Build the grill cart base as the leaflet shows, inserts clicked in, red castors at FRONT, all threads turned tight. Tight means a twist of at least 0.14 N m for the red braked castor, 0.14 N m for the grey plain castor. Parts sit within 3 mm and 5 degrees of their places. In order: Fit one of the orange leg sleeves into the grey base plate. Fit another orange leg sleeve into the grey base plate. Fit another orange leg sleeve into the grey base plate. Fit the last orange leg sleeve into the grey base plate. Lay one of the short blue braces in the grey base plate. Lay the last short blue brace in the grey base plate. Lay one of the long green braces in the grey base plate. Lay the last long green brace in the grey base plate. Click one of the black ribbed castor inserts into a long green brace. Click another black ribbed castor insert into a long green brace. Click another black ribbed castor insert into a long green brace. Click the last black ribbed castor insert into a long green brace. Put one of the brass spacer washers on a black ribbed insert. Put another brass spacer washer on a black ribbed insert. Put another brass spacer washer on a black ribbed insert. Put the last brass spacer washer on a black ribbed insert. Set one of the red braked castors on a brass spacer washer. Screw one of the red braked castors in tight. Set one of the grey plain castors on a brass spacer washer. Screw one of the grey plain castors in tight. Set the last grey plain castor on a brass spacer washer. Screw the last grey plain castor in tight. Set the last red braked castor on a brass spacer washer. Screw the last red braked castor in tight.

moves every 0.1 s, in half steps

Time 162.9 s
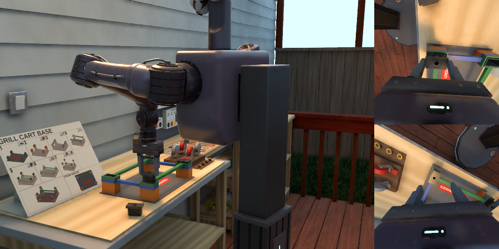C510 R498594676500600500509500400071e568502674 L463613611501600500410500544056e423512556

L500532498
L500530498
L500524496
L500522496e504508506
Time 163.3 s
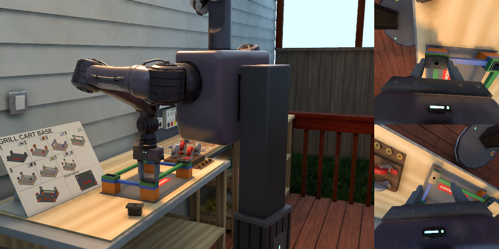C510 R498594675500600500509500400071e568502674 L463618611500600501410500544056e424515557

L500528496
L500530496
L500528496
L500516496
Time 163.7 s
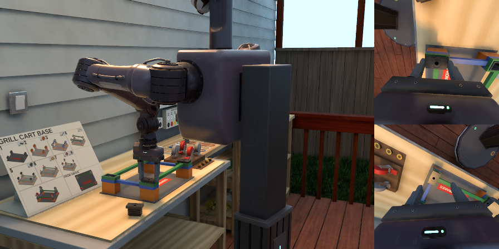C510 R498594675500600500509500400071e567501675 L463618611500600501410500544056e424515558

L500504496500500500515
L500500496
hold
L500498496
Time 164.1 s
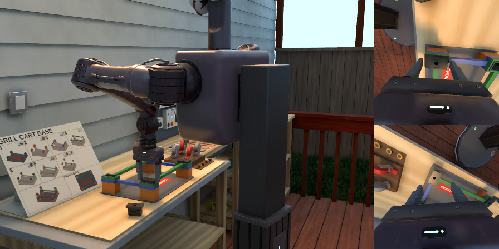C510 R498594676500600500509500400071e568502675 L463619611500600501410500544071e424515558

hold
hold
hold
hold
hold
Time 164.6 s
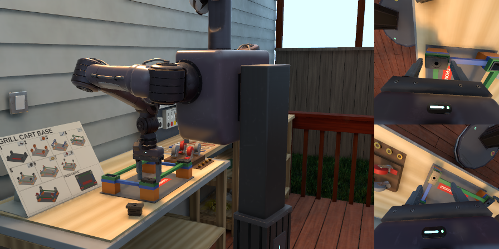C510 R498594676500600500509500400071e568501674 L463618611500600501410500544071e424515557

L500474494500498500500
L499454484500496500510
L489474451500490500500
L480506416500482500500e468500442
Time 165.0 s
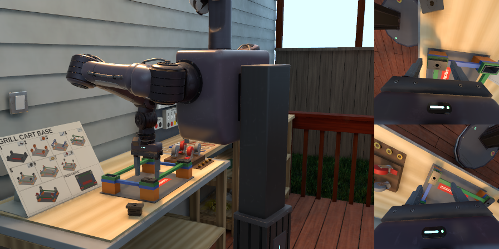C510 R498594676500600500509500400071e568501674 L461613603500600500408500539080e421512553

L477526400500478500500
L475532398500478498500
L477534402498480498500
L480534408498480500500
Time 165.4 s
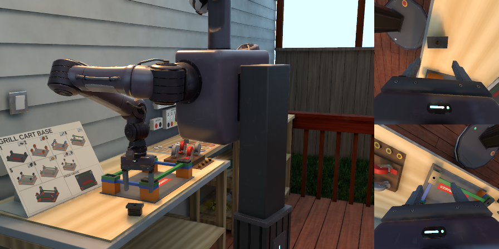C510 R498594675500600500509500400071e568501674 L456620582501600500403501523081e413515535

L488528435500486500500e488514447
L493522459500492500500e494508472
L495514480
L497506490
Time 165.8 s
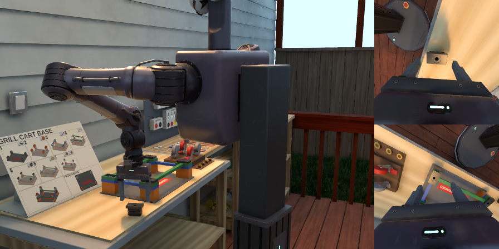C510 R498594675500600500509500400071e568502674 L454625574501600500402501517081e411517526

L500502494500498500500
hold
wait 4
L500498500
hold
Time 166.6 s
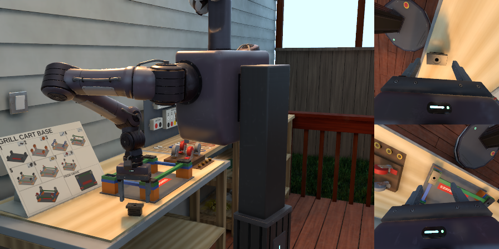C510 R498594676500600500509500400071e568502674 L454625574501600500401501516081e411518526

L502500500
hold
hold
L500510496500502502500
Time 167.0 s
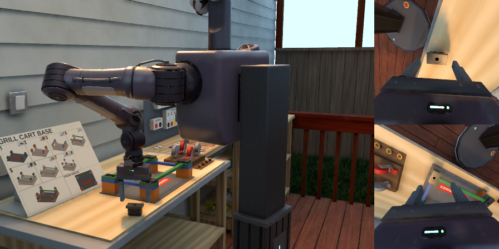C510 R498594676500600500509500400071e568502674 L454625574501600500401501516081e411518526

L498518494
L498518494
L500514496500500500467
L502508496
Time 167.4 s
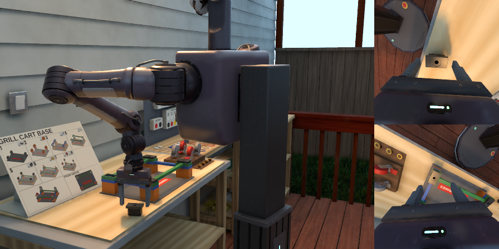C510 R498594676500600500509500400071e568502674 L454628574500600500401500517081e412520527

L500504498
L500502498
hold
hold
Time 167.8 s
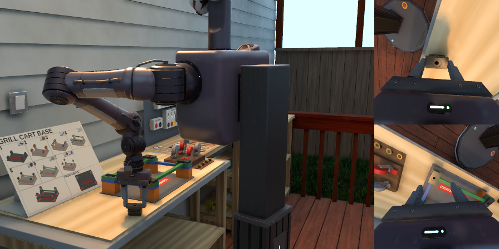C510 R498594676500600500509500400071e568502674 L454629574500600500402500517056e412520527

hold
hold
L500474498
L500444500
L495422510500502500500e501450492
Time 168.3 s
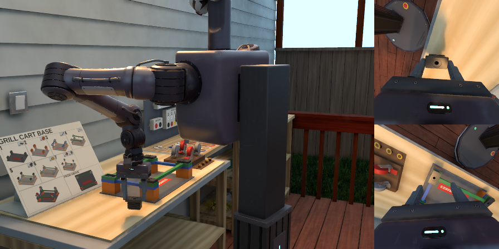C510 R498594676500600500509500400071e568502674 L454621574500600500402500518056e411517526

L486414525500504500500e504442498
L473426550500508500500e507452513
L461448572500510500500e510468531
L454474585500512500500e511484547
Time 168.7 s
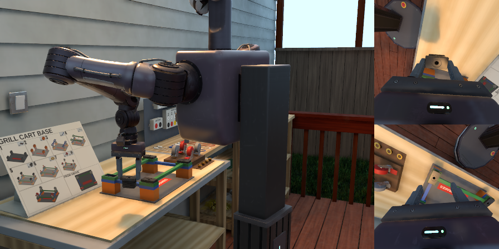C510 R498594675500600500509500400071e568502674 L447607587500600500403500524056e413507528

L450492589500514500500e514496557
L450498591502514500500e518500561
L450498589502512500500e520502561
L450498587502512502500e524504564
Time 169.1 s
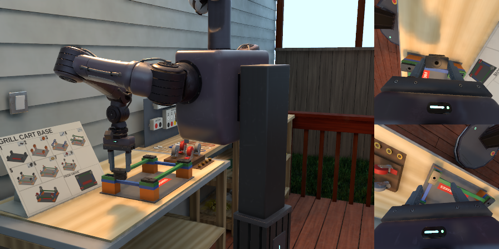C510 R498594676500600500509500400071e568502674 L435607608501600499406501534056e416506541

L450500589502514502500e530506568
L452500587502514500500e535508571
L454498581502512500500
L466502560502508502500
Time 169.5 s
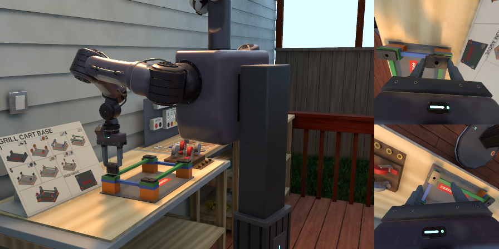C510 R498594676500600500509500400071e568502674 L425607627501600500410500543056e424507556

L480506535502504502500
L489506513
L494502504500500500500
hold
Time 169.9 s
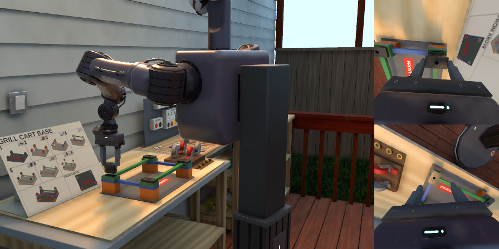C510 R498594675500600500509500400071e568502674 L423608631500600500410500544056e427509561

hold
hold
hold
hold
L500498494
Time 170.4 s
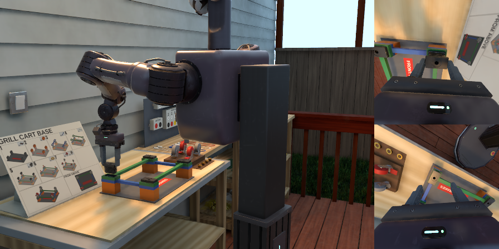C510 R498594676500600500509500400071e568502674 L423609631500600500410500544056e427509561

hold
hold
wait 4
L502502496
L502504496
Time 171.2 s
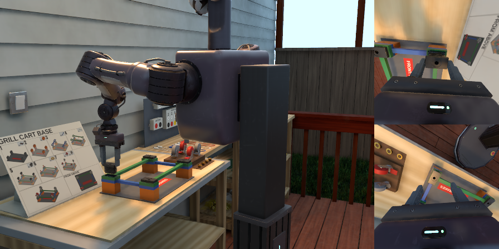C510 R498594676500600500509500400071e568502674 L423609631500600500410500544056e427510561

L500508496
L500512496
L500518496
L500522498
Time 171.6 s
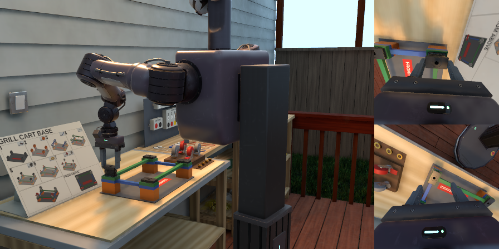C510 R498594676500600500509500400071e568502674 L422612630500600500410500544056e427511562

L502528498
L500534496
L500530496
L500522496
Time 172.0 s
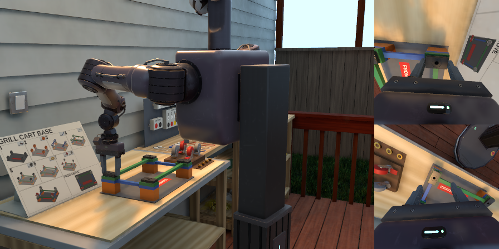C510 R498594676500600500509500400071e568502674 L423618631500600500410500544056e428516563

L500524496
L500532496
hold
L500530496500502498500
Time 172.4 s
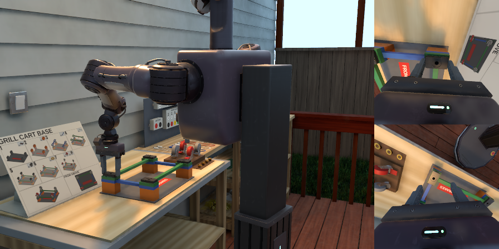C510 R498594675500600500509500400071e567502675 L423619631500600500410500544057e429517564

L500516496
L500504496500502500514
L500500496
hold
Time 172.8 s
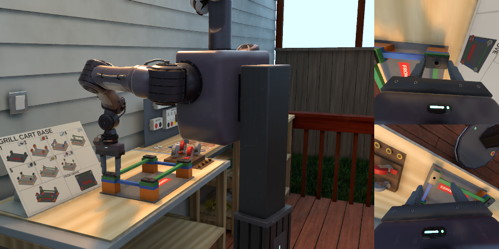C510 R498594676500600500509500400071e567502675 L423619631500600500410500544056e428516563

hold
hold
hold
hold
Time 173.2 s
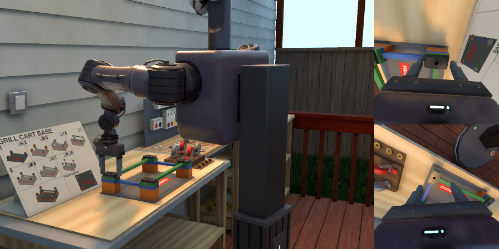C510 R498594676500600500509500400071e568502674 L423619631500600500411500545070e428516563

hold
L500498496
hold
hold
R509514515500500500461 L500472494e502484500
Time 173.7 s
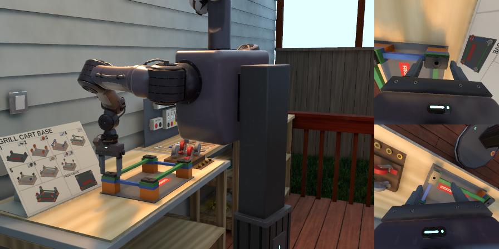C510 R498594676500600500509500400071e568502674 L423619631500600500411500545070e428516563

R518532535 L497448486e493464487
R524546554 L489444455e475460460
R528556566502502500500 L479454422e459464431
R530560568e502536506 L470466404e456470413
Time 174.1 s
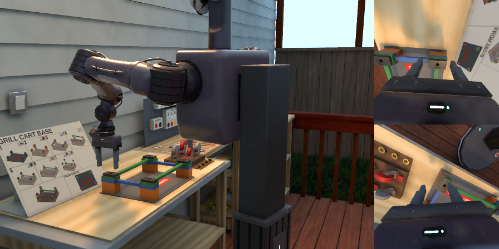C510 R503604688500600500509500400049e569505675 L420608622499600500411499545070e422507553

R529560570e502546506 L469472398500500498500e462474409
R533562572500502500500e494542506 L471474396e470478410
R533562572e486538505 L473474398e478480410
R531560570e480538505 L473476398e484482407
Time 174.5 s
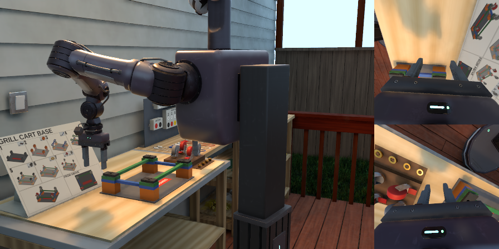C510 R509618704501600499508499400032e569515676 L413602599500600501411500545070e414501531

R528556564e474532504 L471476398e490486405
R519544545502502502500e472522504 L471474398e498490408
R510528525 L471474396e504492408
R503514510 L471476398e510496410
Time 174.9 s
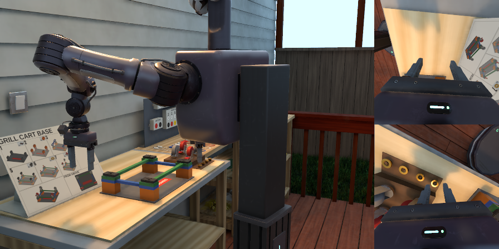C510 R514629715500600499507499400032e565520677 L407596577500600501411500545070e414499508

R504506504 L472478404
L481488427
R500500498 L487498451
R500500498 L494502476
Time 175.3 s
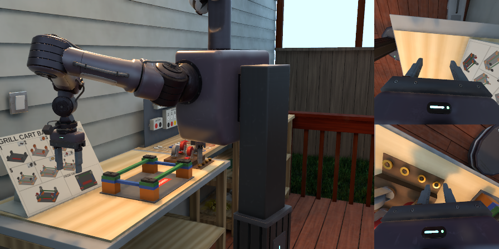C510 R514630716500600500507500400032e565520677 L402594562500600501411500545070e417500492

hold
hold
hold
hold
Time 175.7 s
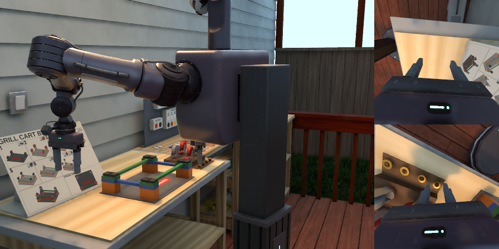C510 R514630716500600500507500400032e565520677 L402594560500600500411500545070e417500491

hold
hold
R500496498
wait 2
R500498496
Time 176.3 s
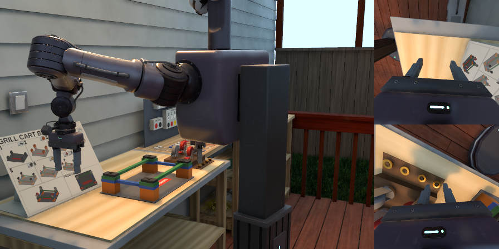C510 R514630716500600500507500400032e565520677 L402594560500600500411500545070e417500491

hold
hold
hold
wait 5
R502508498
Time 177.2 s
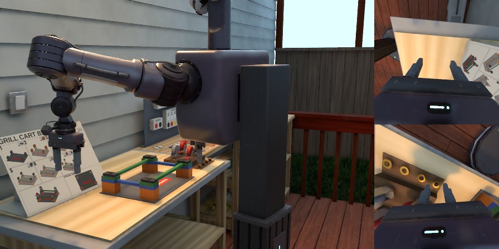C510 R514630716500600500507500400032e565520677 L402594560500600500411500545070e417500491

R502516500
R500516500
R500512498500500500485
hold
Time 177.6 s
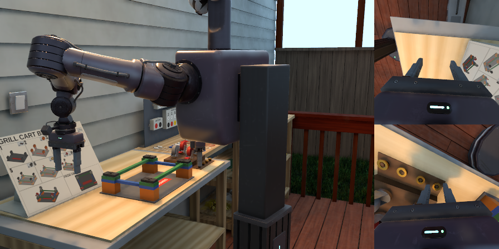C510 R514634716500600499507499400032e563522677 L402594560500600500411500545070e417500491

R502502498
hold
R500498498
hold
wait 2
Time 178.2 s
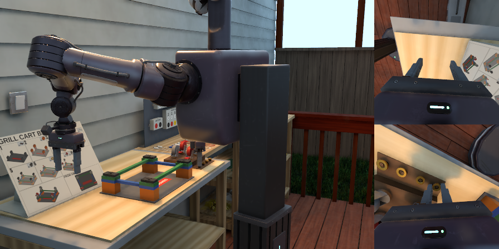C510 R514634716500600500507500400021e563522677 L402594560500600500411500545070e417500491

hold
R500476494
R497452488
R486442465
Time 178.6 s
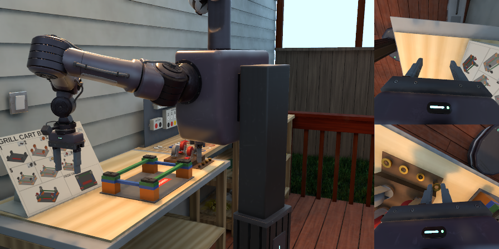C510 R513627714500600500507500400021e565520677 L402594560500600500411500545070e417500491

R474444440
R465448425
R461452421
R463456419e490484499
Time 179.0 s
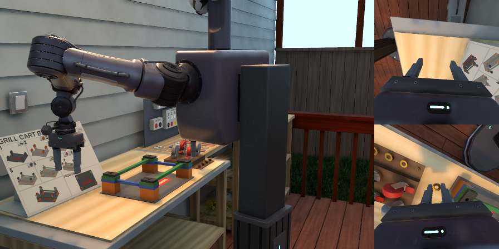C510 R505616698500600500507500400021e569516676 L402594560500600500411500545070e417500491

R463456419e484480501 Le499494508
R463456421500498500500
R467460428
R478476446
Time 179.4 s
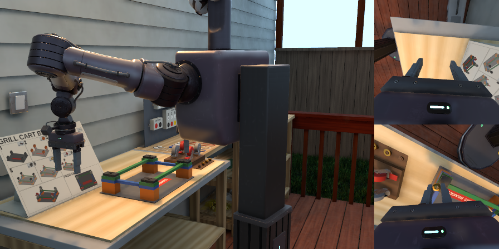C510 R497607682500600501508501400021e567513676 L402594560500600500411500545070e417500492

R486490465
R493498482
R497498492
hold
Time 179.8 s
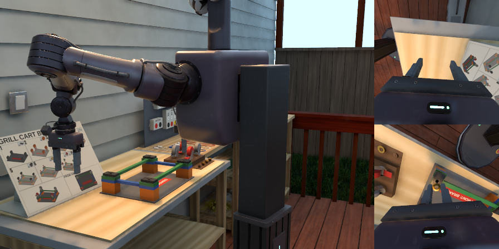C510 R496607678500600500508500400021e565512677 L401594560500600500411500545070e417500492

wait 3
R502500498
R502500500
hold
hold
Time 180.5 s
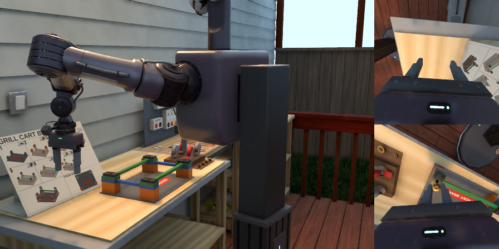C510 R496607678500600500508500400021e565512677 L402594560500600500411500545070e417500492

hold
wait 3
R500512498
R498526496500502500500
R500532496
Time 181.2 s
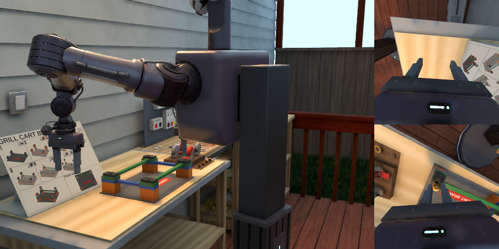C510 R496610678500600500507500400021e564514677 L402594560500600500411500545070e417500492

R500532498
R502524500
R502512500
R502504498
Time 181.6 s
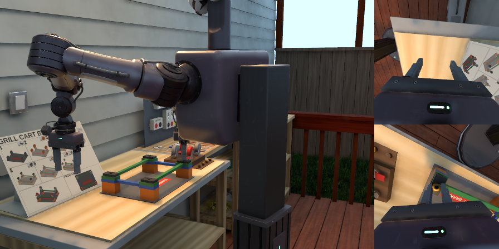C510 R495616678500600500507500400021e563516677 L402594560500600500411500545070e417500492

hold
R502500498
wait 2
R502502500
R502504500500500500515
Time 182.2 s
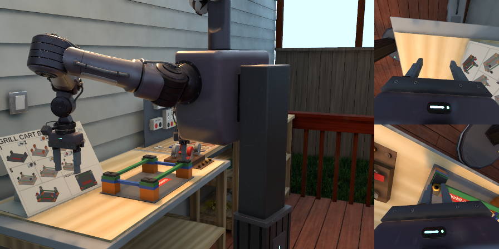C510 R495616678500600500507500400021e563516677 L401594560500600500411500545070e417500492

hold
hold
hold
hold
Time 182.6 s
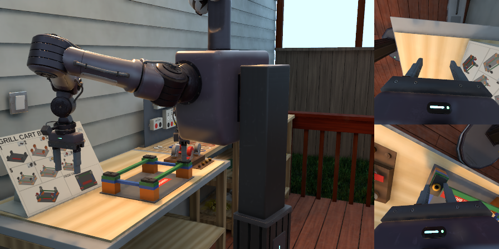C510 R495617678500600500507500400036e563516677 L401594560500600500411500545070e417500492

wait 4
R502498496500500500482
hold
hold
hold
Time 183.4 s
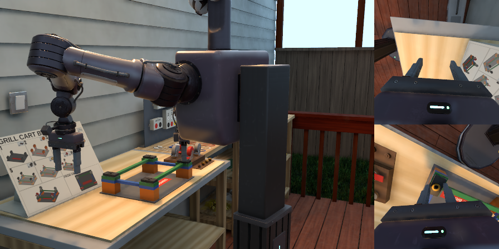C510 R495617678500600500507500400026e563516677 L402594560500600500411500545070e417500492

hold
hold
hold
R500500498
hold
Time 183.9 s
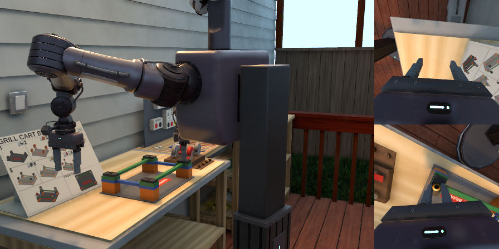C510 R495617678500600500507500400021e562516677 L402594560500600500411500545070e417500492

hold
R500500498500500500515
hold
hold
hold
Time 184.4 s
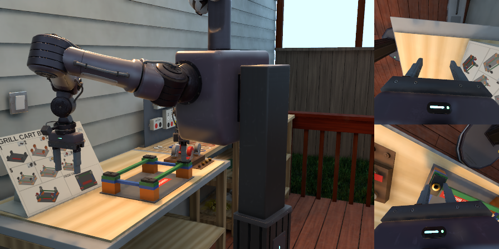C510 R495617678500600500507500400036e562516677 L402594560500600500411500545070e417500492

hold
hold
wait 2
R504478504500498500500
R509460513e510480499
